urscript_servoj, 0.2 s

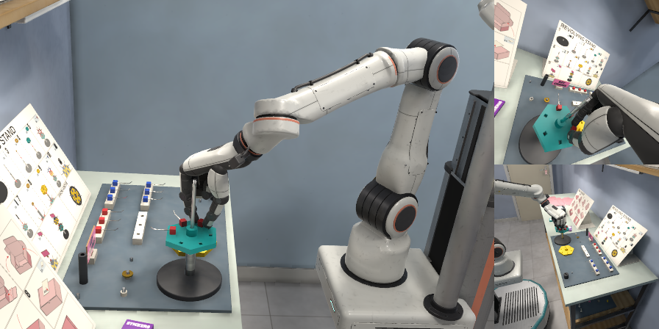R joints -28 -12 120 -59 69 60, 514 108 153, 3 -2 -100, 83 -56 3, 2, tips 21 50 176, 23 82 178, 9 64 89, -15 61 80, -31 59 72. Torso joints 334. Base. Camera 543 1111 721, -11 -91 -40, -99 8 9
servoj([-0.4801, -0.2120, 2.0944, -1.0315, 1.1992, 1.0519])
rq_move(251)
set_thumb([0.021, 0.050, 0.176])
set_index([0.023, 0.082, 0.178])
set_middle([0.009, 0.064, 0.089])
set_ring([-0.015, 0.061, 0.080])
set_little([-0.031, 0.059, 0.072])
set_torso([0.334])
set_base([0.000, 0.000, 0.0000])

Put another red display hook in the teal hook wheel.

rq_move(246)
set_thumb([0.021, 0.048, 0.176])
set_index([0.022, 0.084, 0.178])
set_little([-0.030, 0.059, 0.073])
